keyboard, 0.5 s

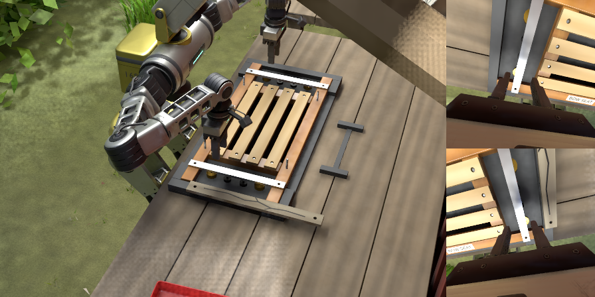R -24 1162 1318, 0 100 0, -36 0 -93, 42. L 152 1162 1779, 0 100 0, -35 0 -93, 43. Base. Camera 2130, -1 66 75, 100 1 0

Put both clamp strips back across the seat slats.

R> d41 f52 s16 L> d42 f53 s17
